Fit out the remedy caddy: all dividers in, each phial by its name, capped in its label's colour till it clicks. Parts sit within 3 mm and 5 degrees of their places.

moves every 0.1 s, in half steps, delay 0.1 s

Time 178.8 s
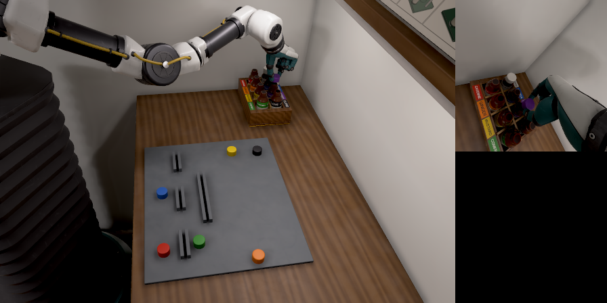C542 R543652508498600501569501573012t515529624i515566625m507545562r490543556l478542551e461609446

R497514496499500502500
R495514497
R495518497
R495522497
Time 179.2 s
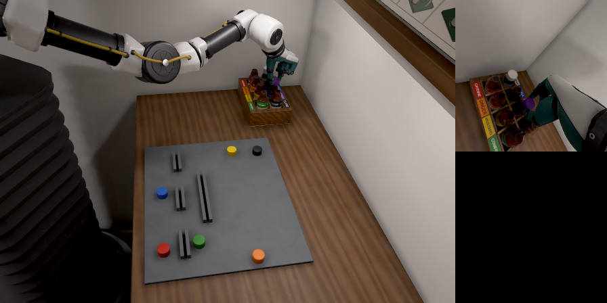C542 R543655508497600501569501573011t515529624i515566625m507545562r490543556l478542551e461608447

R496518498
hold
hold
hold
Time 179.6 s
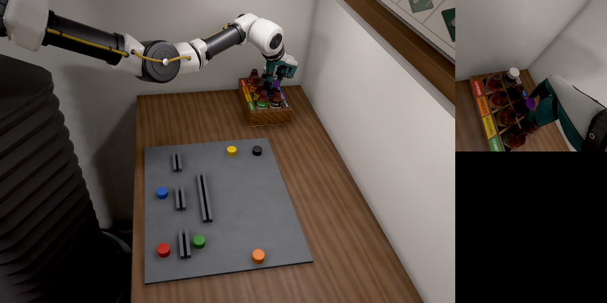C542 R543657508497600501568502573012t514528624i515565625m507545562r490543556l478542551e460608448

R495498497t501511498i501490498
R495496497t500504499i500497499
R495492497t500499500i500501500
R496486498t500497500i500503500
